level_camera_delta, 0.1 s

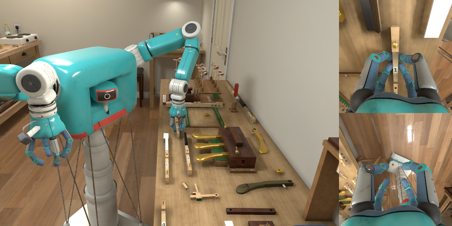R -298 391 573, -1 100 1, -65 -1 76, 42, tips 0 -27 123, 27 0 123, 0 28 123, -27 0 123. L 52 590 1130, 1 100 0, -70 1 -72, 18, tips 0 16 123, 16 0 123, 0 -16 123, -16 0 123. Base. Camera 1460, 1 41 91, 100 -2 0

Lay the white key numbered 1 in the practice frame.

R500500500500500500501t500500499i501500500m500500500r499500500 L500491499500500500482t500486493i479500488m500520489r520500489 B500500500
